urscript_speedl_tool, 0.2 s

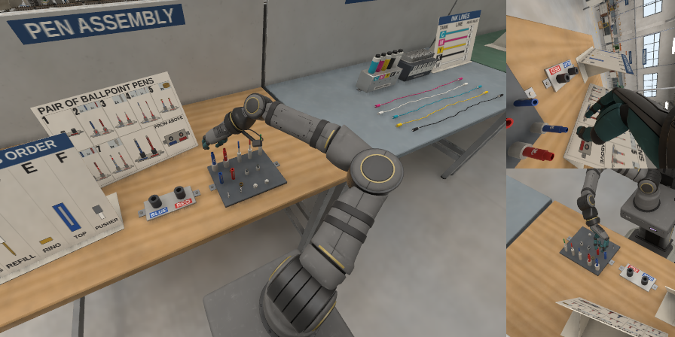R -132 465 517, -30 86 42, -90 -10 -43, 10, tips 13 23 104, 14 55 105, 5 36 62. Base. Camera 614, 0 74 67, 100 0 0

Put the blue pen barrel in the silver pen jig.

speedl(in_tool([-0.007, -0.006, 0.086, 0.00, 0.00, 0.00]), a=5)
rq_move(249)
set_thumb([-0.004, -0.023, 0.008])
set_index([-0.004, 0.031, 0.008])
set_middle([0.000, 0.006, 0.002])
set_base([0.000, 0.000, 0.00])
